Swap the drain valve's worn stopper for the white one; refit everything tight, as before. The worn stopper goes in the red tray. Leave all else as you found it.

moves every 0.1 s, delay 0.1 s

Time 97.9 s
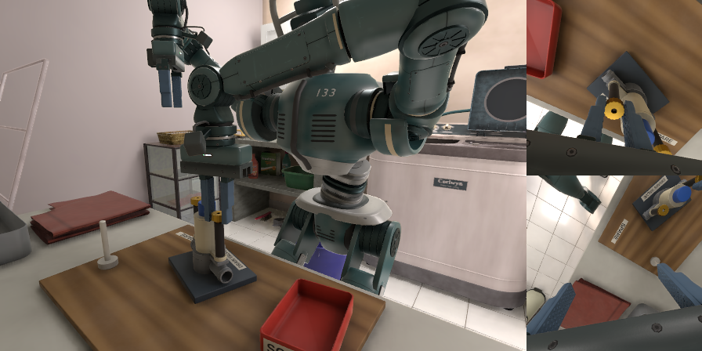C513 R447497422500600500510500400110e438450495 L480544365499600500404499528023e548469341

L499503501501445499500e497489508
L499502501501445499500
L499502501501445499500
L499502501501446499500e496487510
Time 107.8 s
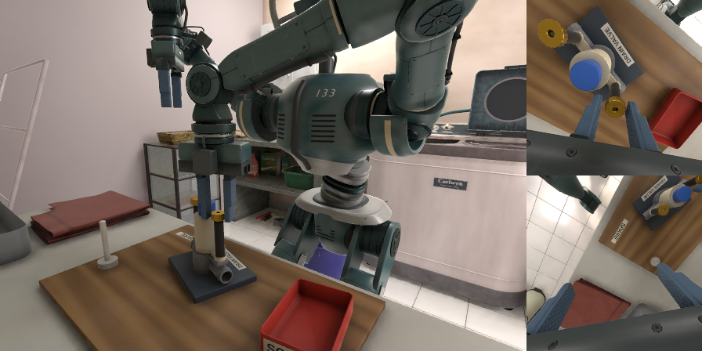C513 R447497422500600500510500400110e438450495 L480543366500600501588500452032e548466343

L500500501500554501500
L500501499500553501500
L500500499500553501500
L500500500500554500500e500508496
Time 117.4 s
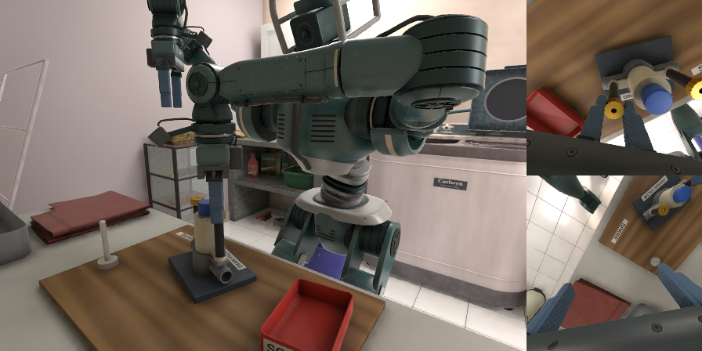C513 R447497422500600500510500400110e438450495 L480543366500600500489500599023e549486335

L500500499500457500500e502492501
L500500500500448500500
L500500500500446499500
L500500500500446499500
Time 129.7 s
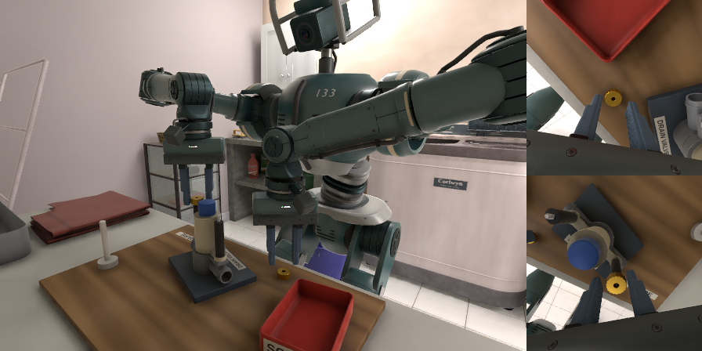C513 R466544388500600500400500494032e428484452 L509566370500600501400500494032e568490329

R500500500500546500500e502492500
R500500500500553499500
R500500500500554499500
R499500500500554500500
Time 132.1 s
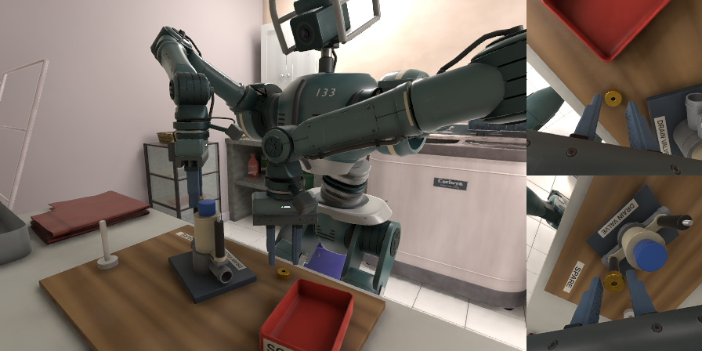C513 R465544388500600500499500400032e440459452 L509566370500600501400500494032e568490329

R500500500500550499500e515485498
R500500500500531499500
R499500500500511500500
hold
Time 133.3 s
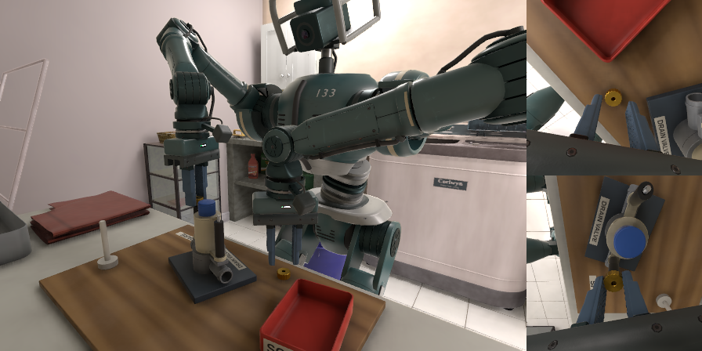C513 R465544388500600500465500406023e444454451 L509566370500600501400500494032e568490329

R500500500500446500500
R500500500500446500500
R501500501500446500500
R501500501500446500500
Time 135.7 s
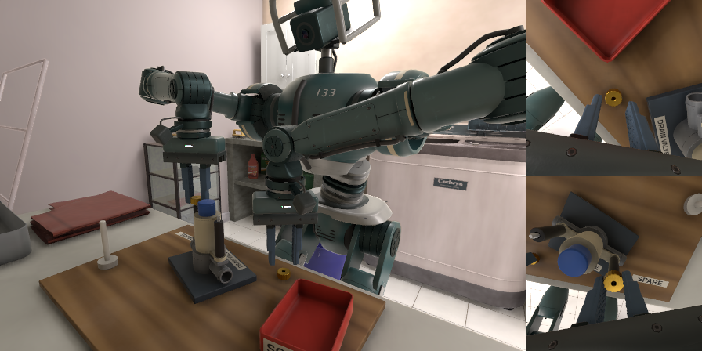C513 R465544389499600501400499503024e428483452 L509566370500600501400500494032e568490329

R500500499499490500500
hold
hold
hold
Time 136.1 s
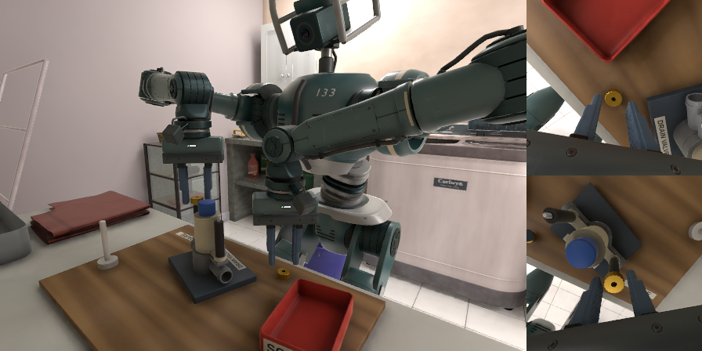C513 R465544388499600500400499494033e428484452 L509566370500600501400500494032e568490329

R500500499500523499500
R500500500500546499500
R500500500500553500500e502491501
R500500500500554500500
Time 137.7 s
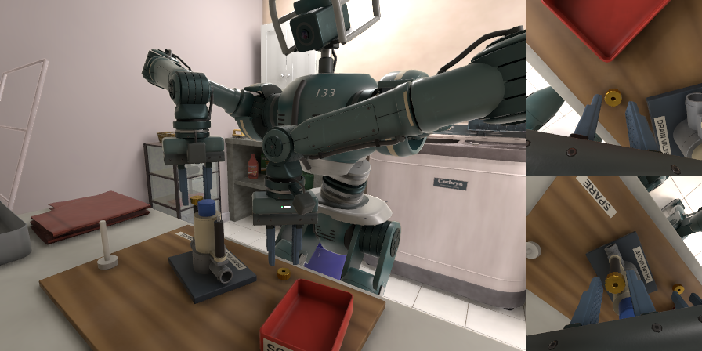C513 R465544388500600500596500527033e432472452 L509566370500600501400500494032e568490329

R499500500500554500500e506487501
R500499500500554500500
R500499500500554500500
R500500500500554499500
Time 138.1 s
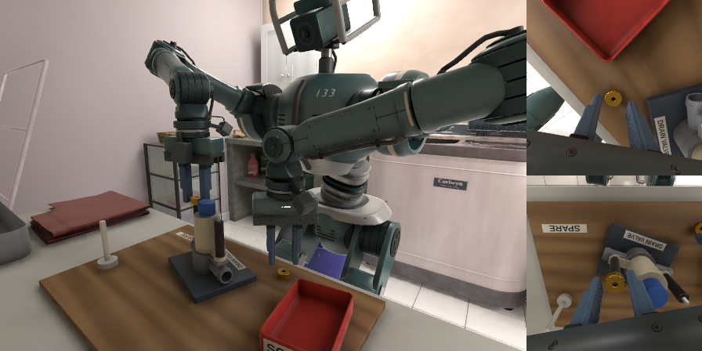C513 R465544388500600500585500448033e435466452 L509566370500600501400500494032e568490329

R500500500500554499500e509486500
R500500500500554500500
R500500500500554500500
R499500500500553500500
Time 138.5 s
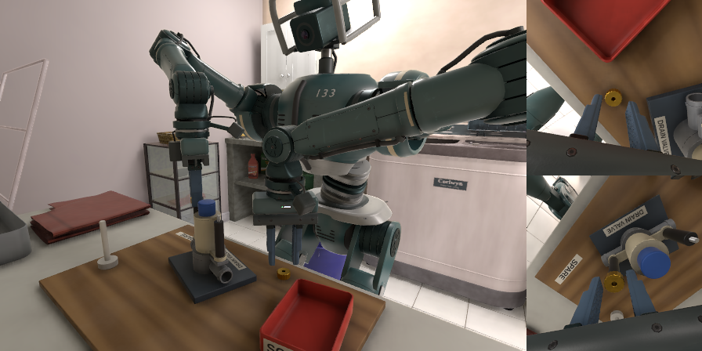C513 R465544388500600500519500402033e438461452 L509566370500600501400500494032e568490329

R499500500500554500500
R500500500500551500500
R500500500500531500500
hold
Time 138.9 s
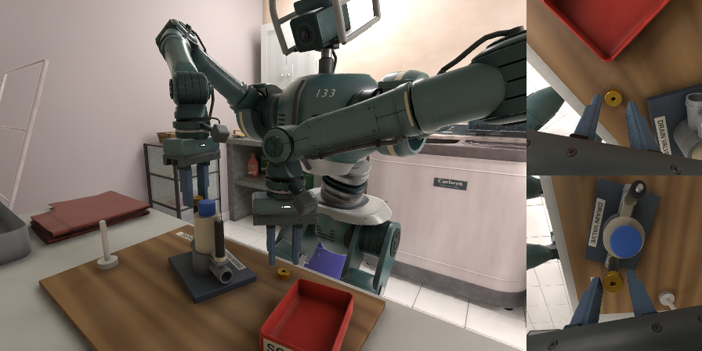C513 R465544388500600500446500416033e443455451 L509566370500600501400500494032e568490329

hold
R500500500500500500468
hold
hold
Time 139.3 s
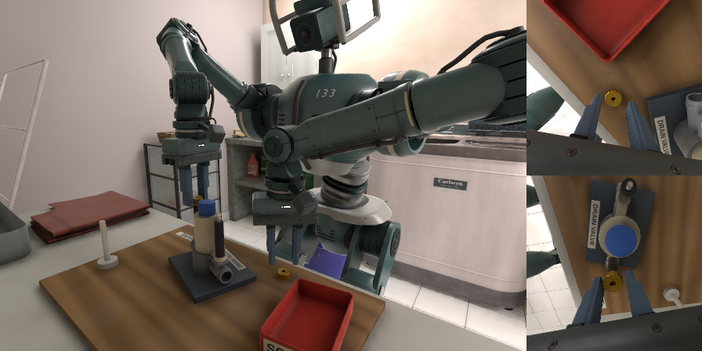C513 R465544388500600500443500418025e444454451 L509566370500600501400500494032e568490329

hold
R499500499499496500500
R500500499500477500500
R500500499500456500500
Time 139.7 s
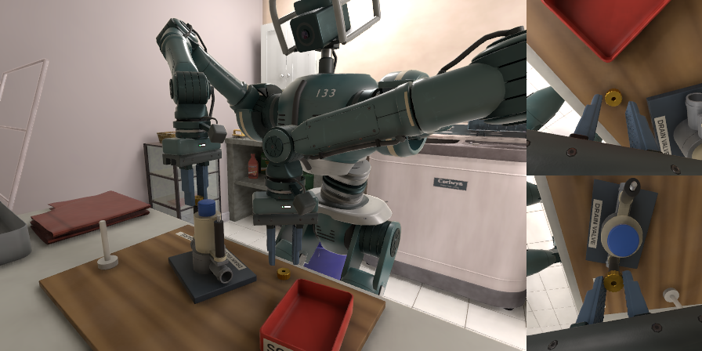C513 R465544388500600501449500414023e444454451 L509566370500600501400500494032e568490329

R500500499500447500500
R500500500500446500500e489512502
R500500500500446500500
R501500500500446500500
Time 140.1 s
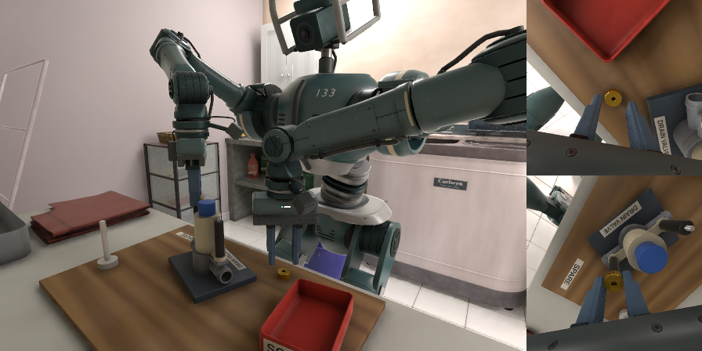C513 R465544388500600500525500403023e439460452 L509566370500600501400500494032e568490329

R501500501500446500500
R501500501500446501500
R500500501500446501500e494510501
R500500502500446501500
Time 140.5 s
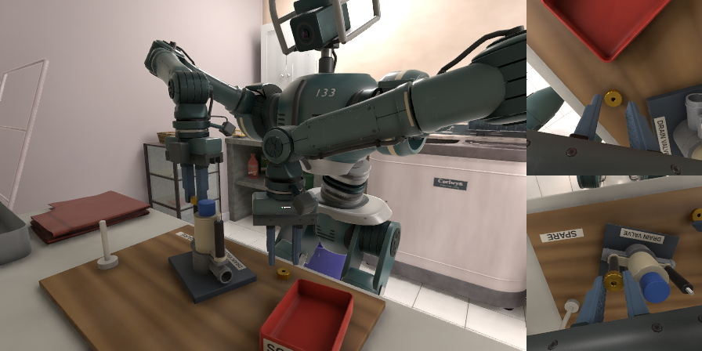C513 R465544388500600500593500463023e434467452 L509567370500600501400500494032e568490329

R500500502500446501500
R500500502500446501500
R499500502499446501500e495508502
R499500502499446501500
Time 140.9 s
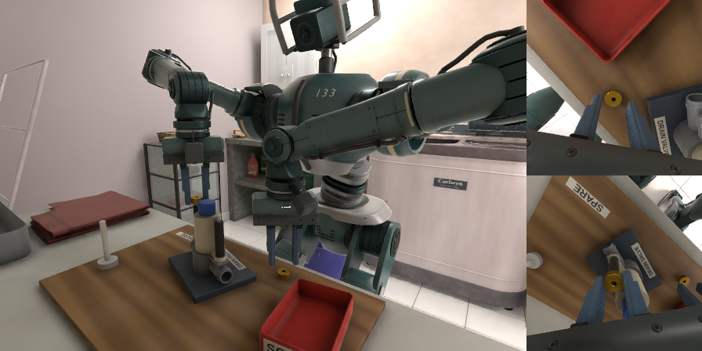C513 R466544388500600500594499534023e432472452 L509566370500600501400500494032e568490329

R499500502499446501500
R499499501499446501500
R498499501499446501500e497507502
R498499501499446500500
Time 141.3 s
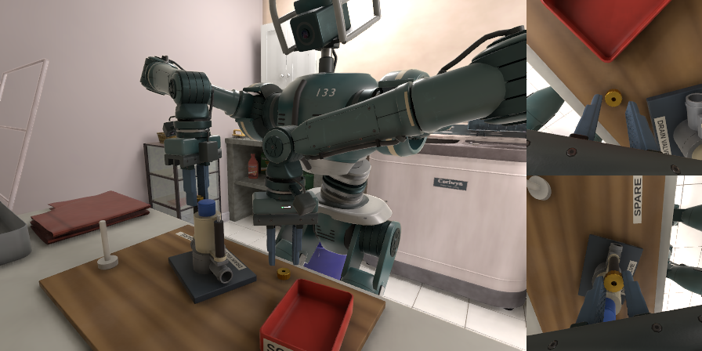C513 R466544388500600501539499592023e430476452 L509567370500600501400500494032e568490329

R498499501499447500500
R498499500499447500500e497505502
R498499500499446500500
R498499499499446500500
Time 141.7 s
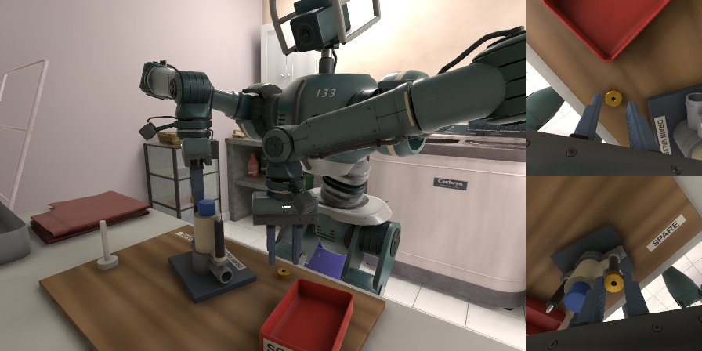C513 R466544389500600501459499591023e429479452 L509566370500600501400500494032e568490329

R498499499499446500500
R499498499499446500500e498505501
R499497499499446500500
R499497498499450500500
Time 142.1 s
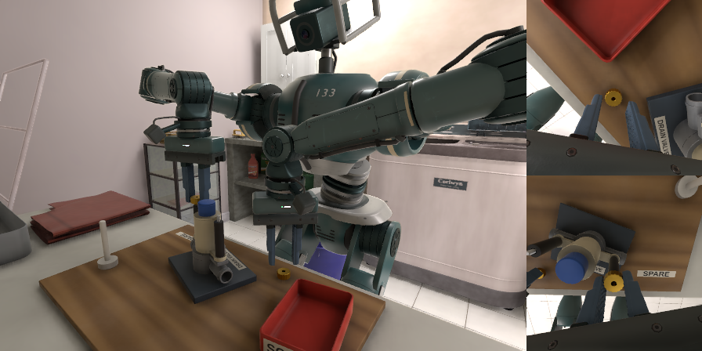C513 R465544389500600501405499531023e428482452 L509566370500600501400500494032e568490329

R500497498499469500500
R500497498
hold
hold
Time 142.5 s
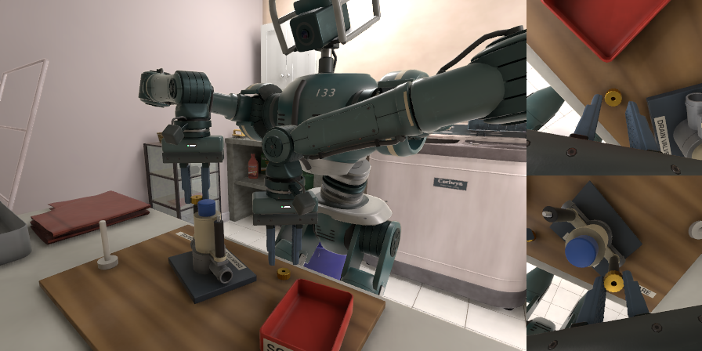C513 R465544389500600501400500494023e428484452 L509566370500600501400500494032e568490329

R500497498499500500510
R500497498499500500508
hold
hold
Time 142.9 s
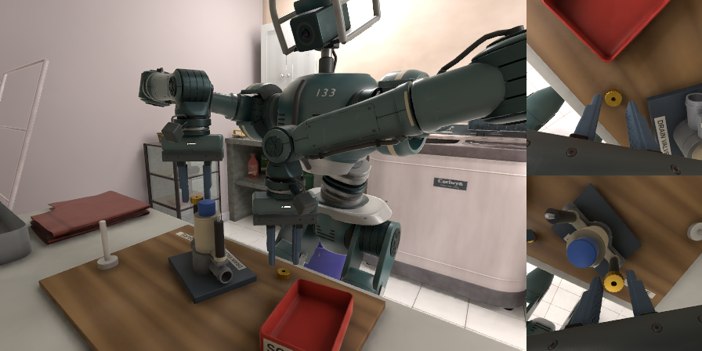C513 R465543388500600500400500493031e428484452 L509566370500600501400500494032e568490329

R500500500500513499500
R500500500500535499500e501494501
R500500500500549500500
R501500500500553500500
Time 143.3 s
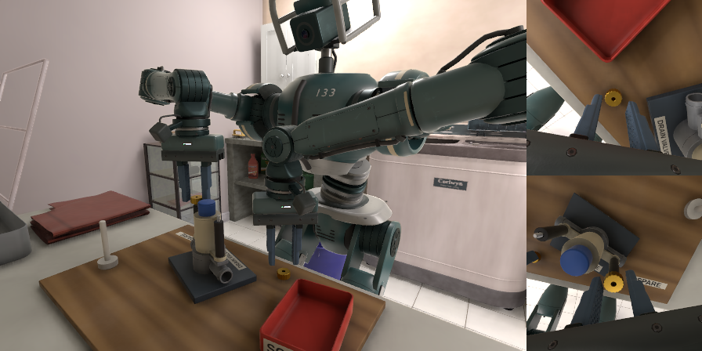C513 R465543388500600500407500538031e428482452 L509566370500600501400500494032e568490329

R501501500500553500500
R500500500500554500500e502492501
R500500500500554499500
R500500500500554499500e503490501
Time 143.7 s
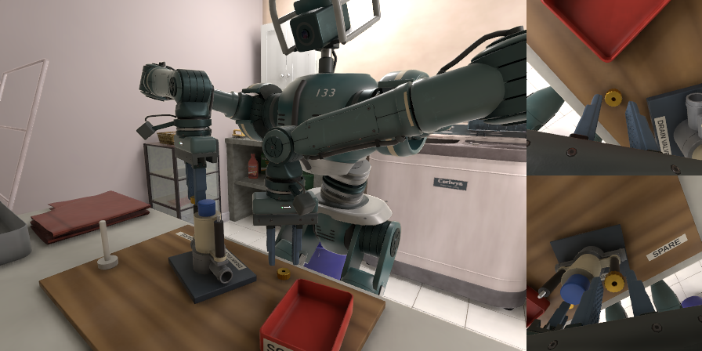C513 R465543388500600500455500590031e429480452 L509567370500600501400500494032e568490329

R499500500500554500500
R500500500500554500500
R500501501500554499500
R500501500500553500500e503490501
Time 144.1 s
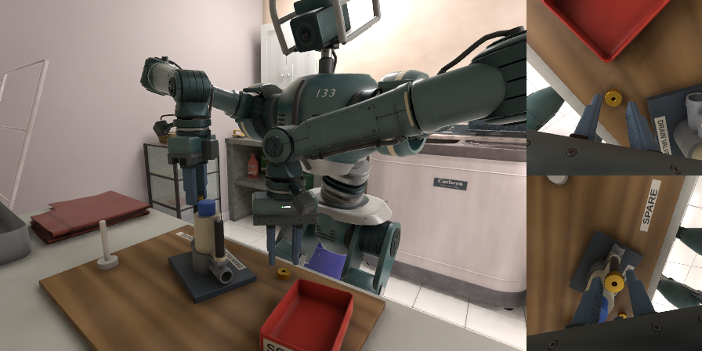C513 R465543388500600500545500589031e430476453 L509566370500600501400500494032e568490329

R499500500500554500500
R500499500500554500500
R500500500500554500500e505489500
R500501500500554500500
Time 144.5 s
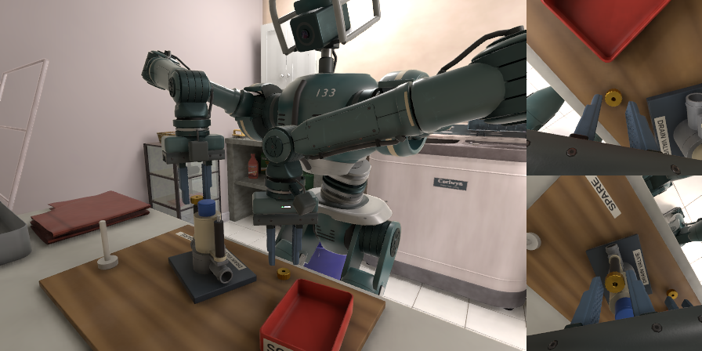C513 R465543388500600500596500528031e432471453 L509566370500600501400500494032e568490329

R500500500500554500500
R500500500499554500500e506488500
R499500500499554500500
R500500500500554499500
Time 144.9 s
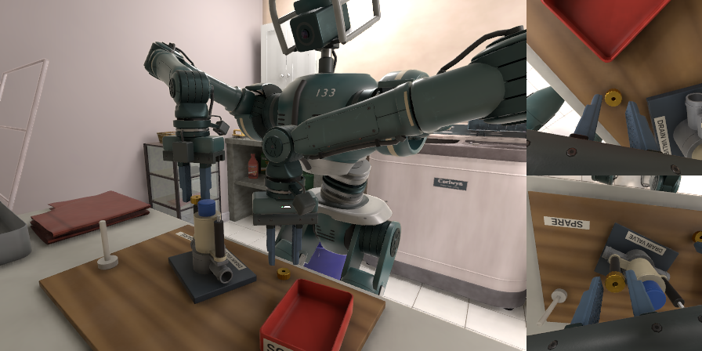C513 R465543388500600500585500448031e435466453 L509566370500600501400500494032e568490329

R500500500500554499500e510486498
R500500500500554500500
R500500500500554500500
R500500500500554500500
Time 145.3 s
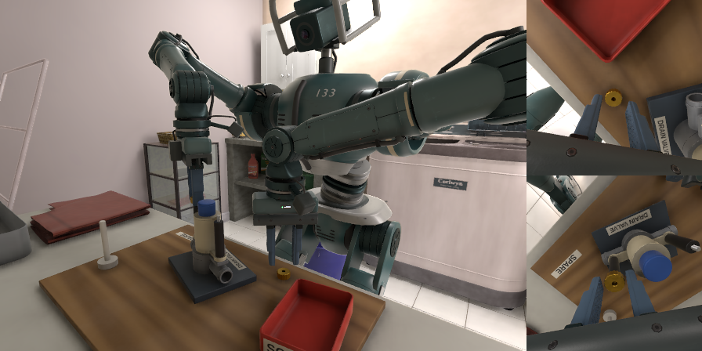C513 R465543388500600500519500402031e439460452 L509566370500600501400500494032e568490329

R499500500500554500500
R500500500500554500500
R500500500500541499500
R500500500500519500500
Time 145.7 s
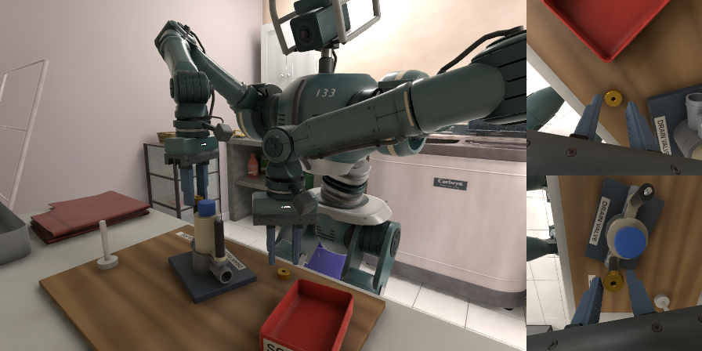C513 R465543388500600500452500412031e443455451 L509566370500600501400500494032e568490329

R499500500500505500500
hold
R500500500500500500469
hold
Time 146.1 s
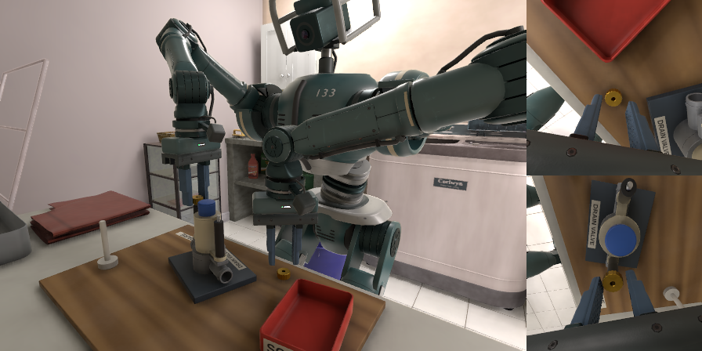C513 R465543388500600500443500418031e444454451 L509566370500600501400500494032e568490329

hold
hold
hold
hold
R500500499500487500500
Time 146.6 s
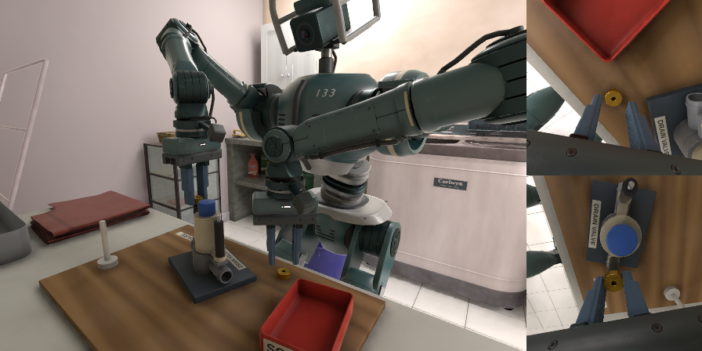C513 R465543389500600500443500418023e444454451 L509566370500600501400500494032e568490329

R500500499500465500500
R500500499500451500500
R500500500500446500500e489512502
R500500500500446500500
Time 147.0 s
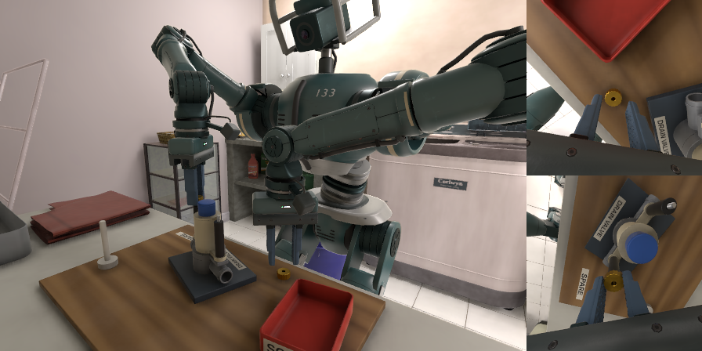C513 R465543388500600500505500400023e439459452 L509566370500600501400500494032e568490329

R501500500500446500500
R501500501500446500500
R501500501500446500500
R501500501500446501500e494511501
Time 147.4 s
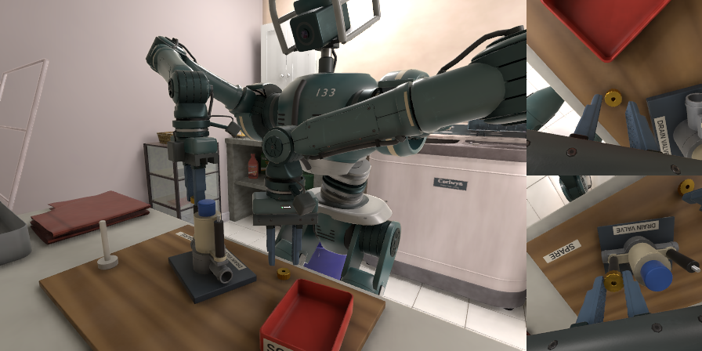C513 R465543388500600500570500429023e436464452 L509567370500600501400500494032e568490329

R500500501500446501500
R500500502500446501500
R500500502500446501500e494509501
R500500502500446501500
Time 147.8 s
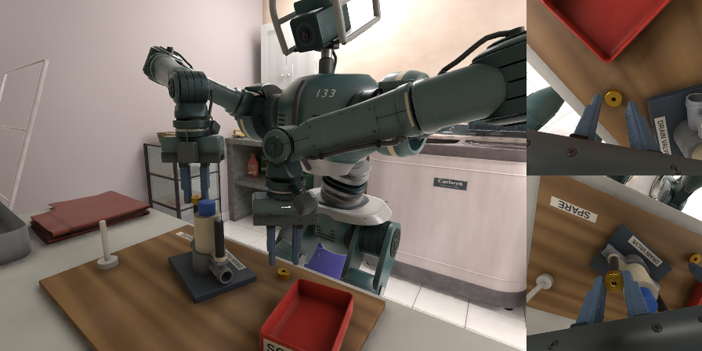C513 R465543388500600500600500503023e433470452 L509566370500600501400500494032e568490329

R499500502499446501500
R499500502499446501500e496508502
R499500501499446501500
R499500501501446501500
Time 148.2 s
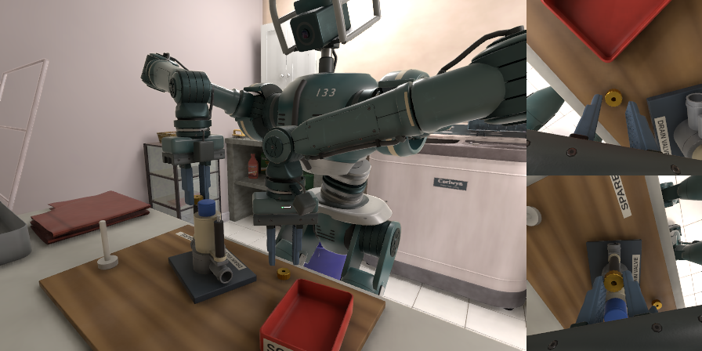C513 R466543388500600499557501582023e430475453 L509566370500600501400500494032e568490329

R499500501501446500500
R498500501500446500500e497507501
R498500500500446501500
R498500500500446501500
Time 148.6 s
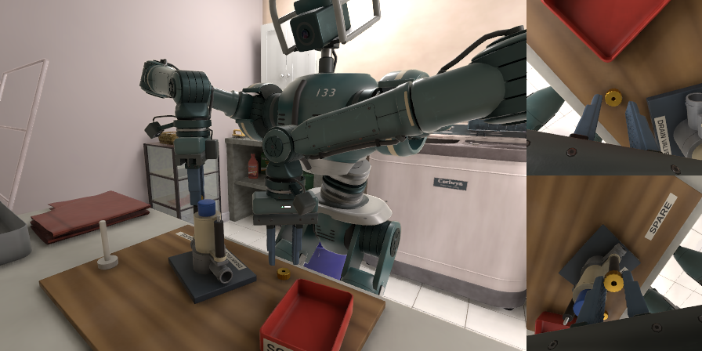C513 R466543388500600500478500597023e429479452 L509566370500600501400500494032e568490329

R499500500500447501500
R499500499500447501500e498505501
R499499499500446500500
R499499499500446500500
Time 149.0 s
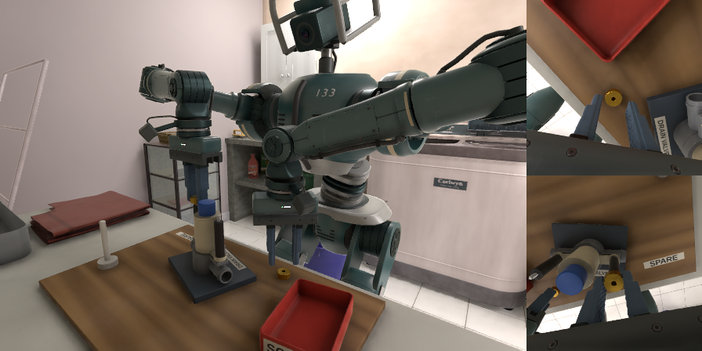C513 R465543389500600501419500559023e428481452 L509566370500600501400500494032e568490329

R499498499499446500500e499504500
R500498499499458500500
R500499498499480501500
hold
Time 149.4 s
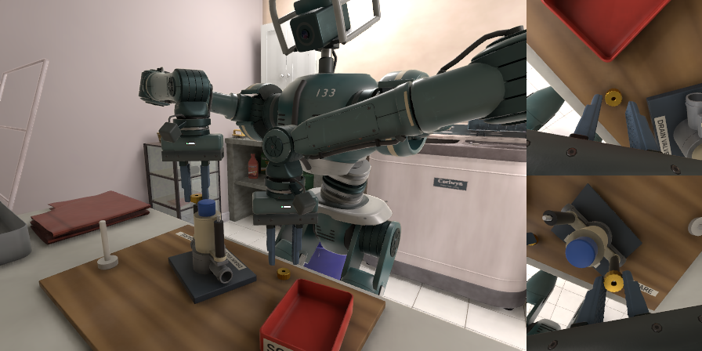C513 R465543389500600500400500495023e428484453 L509566370500600501400500494032e568490329

hold
R500493499 L499493499500505500493
R499486500 L497485499500511500500
R493487507 L495481499500514500500
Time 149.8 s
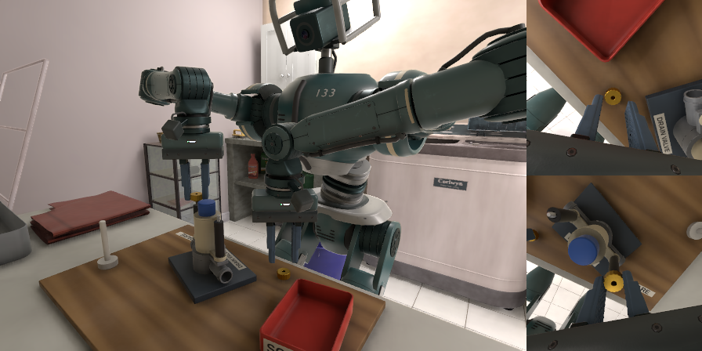C513 R465541389500600500400500493023e428483452 L508564370500600501400500499026e568489329

R487496515 L492480499500515500500e496488503
R481512521 L489479499500516500500e495487503
R480528523 L487480498500516500500
R483538520 L486482497500516500500
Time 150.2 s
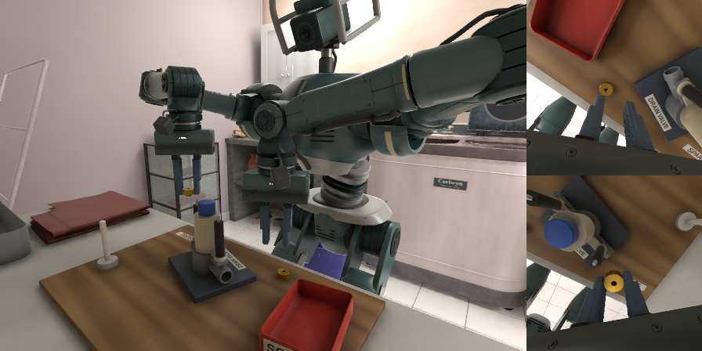C513 R459543396500600500400500494023e425483460 L504555369500600501403500523025e567485330

R486543515 L485483498500516500500
R490546510 L484483498500516500500
R494546507e497520504 L483483497500516500500
R497539504e499515500 L483484497500515500500
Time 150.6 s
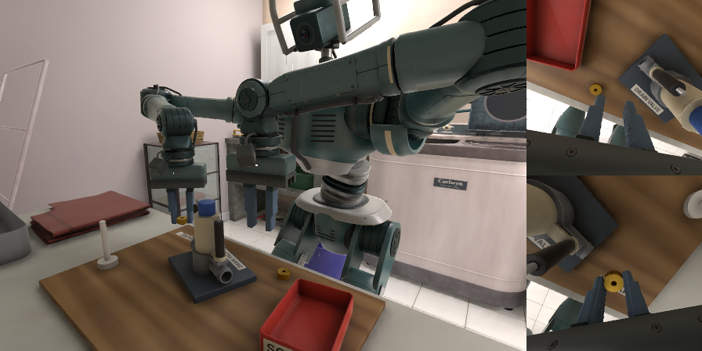C513 R453565402500600500400500494023e421495467 L496546368500600501413500549025e562481332

R498530502 L483485497500515501500
R499520501 L482486497500516501500
R500512500 L481486497499516500500
R500505500 L481488497499516500500
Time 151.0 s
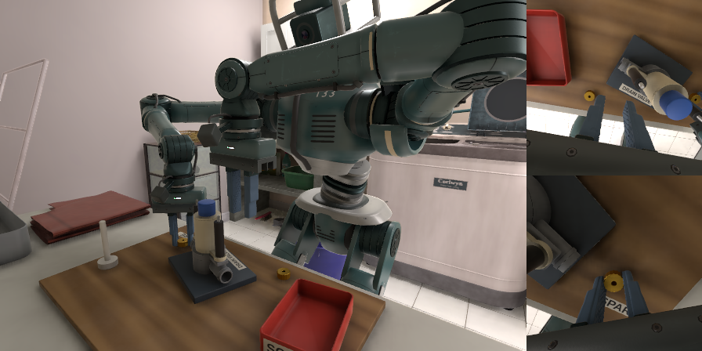C513 R452575403500600500400500494023e420500467 L488540367500600500427500569025e556480334

L481489497500516500500
R500501500 L482493497500514500500
L485497498500511500500
L492499499500506500500
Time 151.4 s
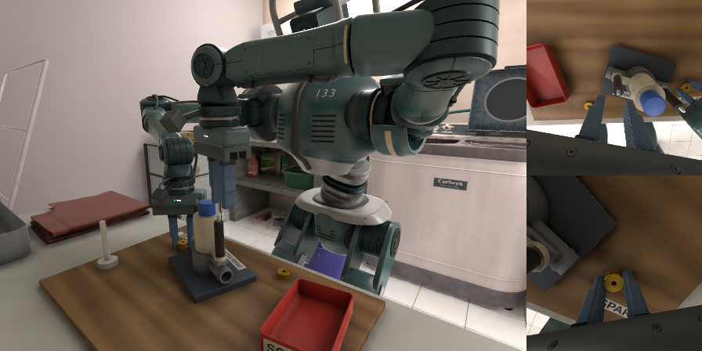C513 R452575403500600500400500494023e420500467 L481536366500600500442500582025e551480336

hold
hold
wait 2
L499508500
R500501500500500499510 L499517500e499504499
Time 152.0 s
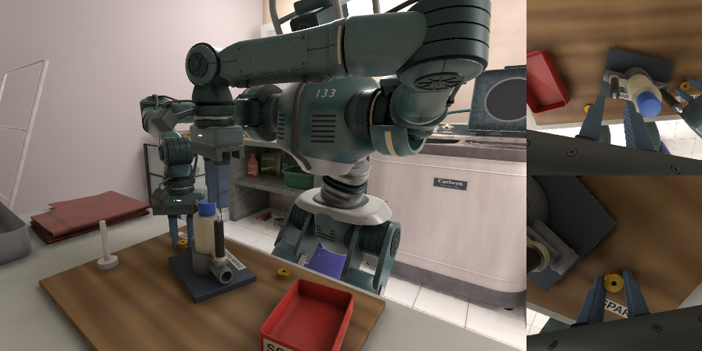C513 R452575403500600500400500494023e420500467 L480536366500600500445500583025e549481336

R500501500500500499508 L500524500
L500526500
L500521500
L501513501
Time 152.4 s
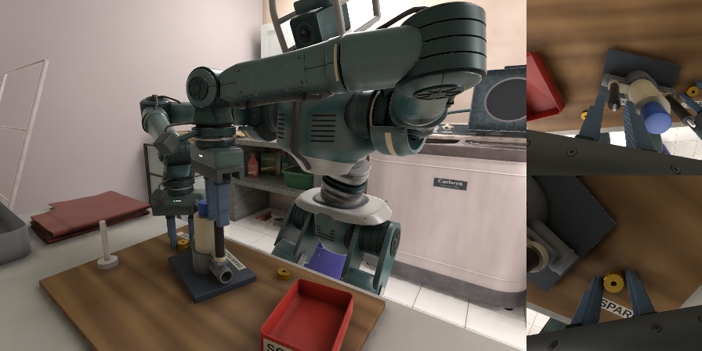C513 R452575403500600500400500494031e420500467 L480547366501600500445500583025e548485335

L501506501
L500502500
hold
L500500500500500501475
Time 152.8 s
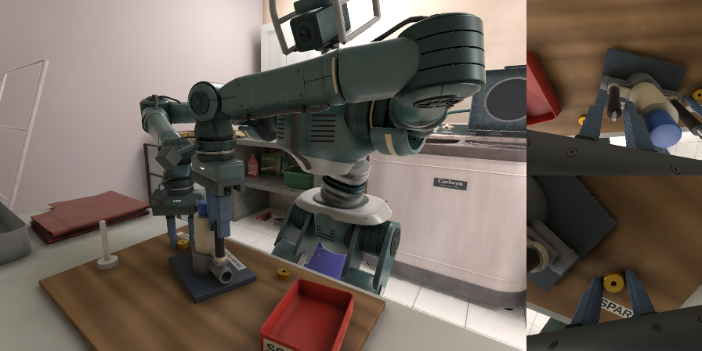C513 R452575403500600500400500494031e420500467 L480549366500600500445500583025e548485335

hold
hold
hold
R500498500
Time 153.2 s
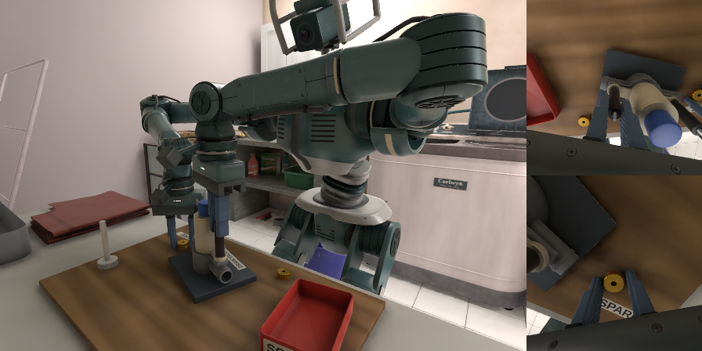C513 R452575403500600500400500494031e420500467 L480549366500600500445500583015e549485335

R500491500
R500483500500501500494
R500477500500507500500
R500474499500514500500 L500498500
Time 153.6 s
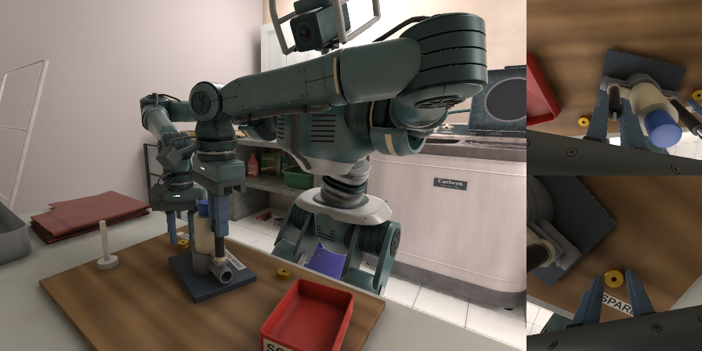C513 R453571403500600500400500494026e420498468 L480549366500600500445500583015e549485335

R501474499501517500500 L500492500
R502474498500517500500 L499484500
R503475497500517500500 L500472499
R503475497500518500500 L500462499
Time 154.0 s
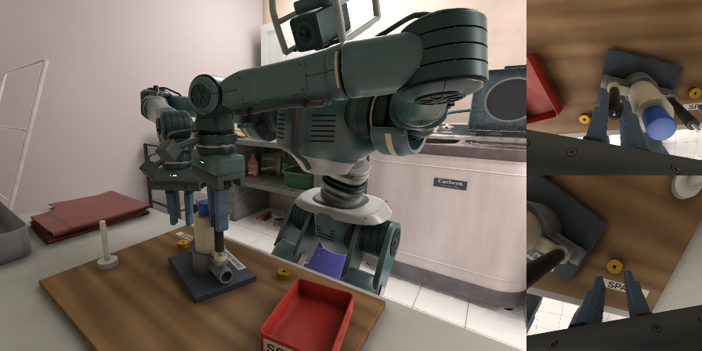C513 R453560402500600500402500518025e421493468 L480546366500600500445500583015e549484335

R505475496500518500500 L500460499
R506476494501518500500e504484493 L501465499e503482505
R507477492501517500500 L510481497e510488500
R508477491500517500500 L520498494
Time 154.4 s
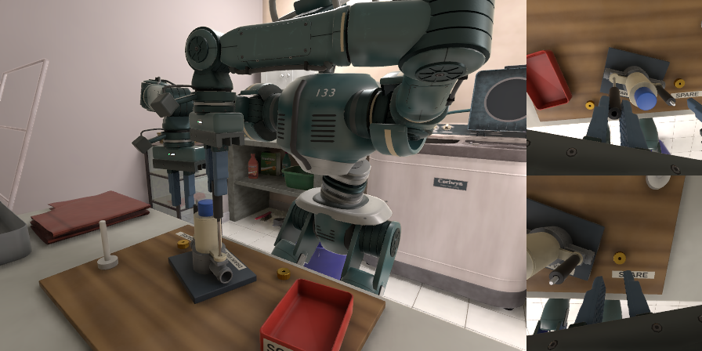C513 R455548400500600500410500544025e422487466 L480529366500600501445499583015e550477337

R510479489500517500500 L527516492
R511482487500518500500 L530530492
R514486485500518500500 L527538493
R515490483500517499500 L523541494
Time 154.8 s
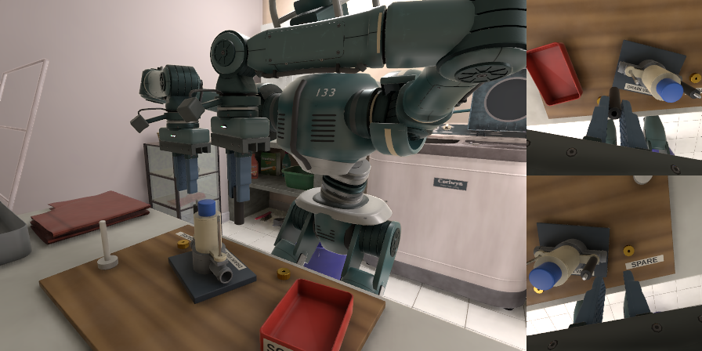C513 R459539395500600500426499567025e425481461 L491535362499600500445500583015e561479333

R514496485500515499500 L518544496e513518494
R511501488500513500500 L513545497e507517496
R506502493499508500500 L508539498
R502501497 L504530499
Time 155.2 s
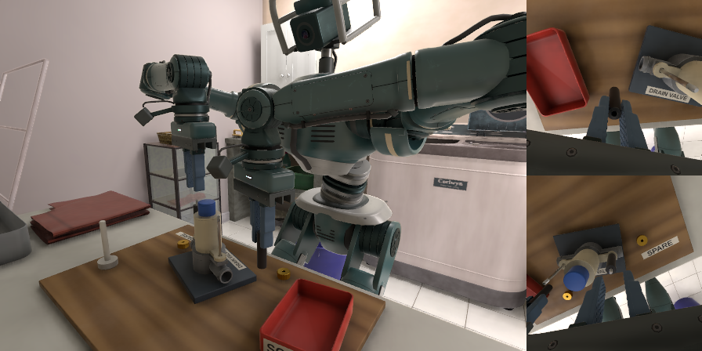C513 R465537389500600501445500583025e429479453 L500556360500600500445500583015e568490329

R500501500 L501520500
L500512500
L500505500
L500502500
